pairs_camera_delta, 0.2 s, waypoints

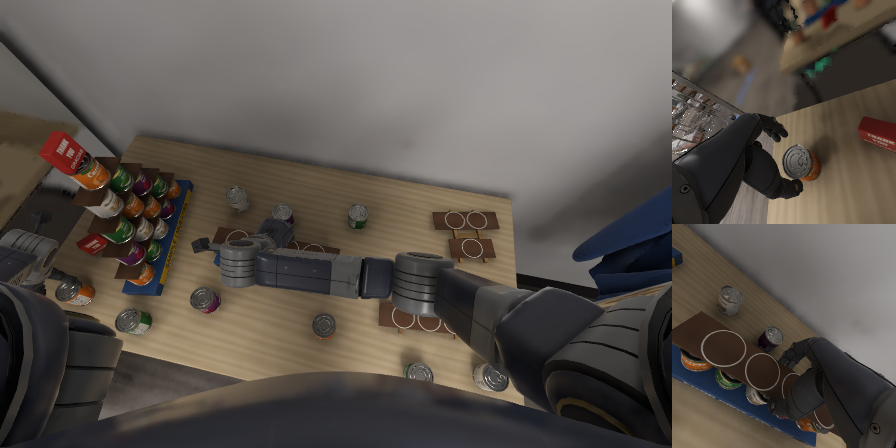R -152 57 741, 0 45 89, 21 -87 44, 53, tips 15 13 125, 23 80 126, 6 80 125, -11 43 56, -22 42 51. L -681 152 731, 0 46 89, 98 -18 10, 69, tips 15 -5 124, 24 -88 125, 6 -89 125, -10 -40 66, -21 -39 59. Base. Head 0 63. Camera 811, 0 -45 -89

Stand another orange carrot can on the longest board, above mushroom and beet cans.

R: position x=+0 y=+1 z=+2 rotation rx=-0.2 ry=-0.3 rz=-0.6 grip=-15 thumb thumb_x=+1 thumb_y=+21 thumb_z=-3 index index_x=-1 index_y=-10 index_z=-1 middle middle_x=+0 middle_y=-10 middle_z=-2 ring ring_x=+0 ring_y=+0 ring_z=+0 little little_x=+1 little_y=-1 little_z=+1 | L: position x=+0 y=+3 z=+5 rotation rx=+0.0 ry=+0.0 rz=+0.1 grip=+1 thumb thumb_x=+0 thumb_y=+0 thumb_z=+0 ring ring_x=+0 ring_y=-1 ring_z=+0 little little_x=+0 little_y=-1 little_z=+1 | base forward=+0 left=+0 turn_left=+0.0 | head pan=-0.3 tilt=-0.2
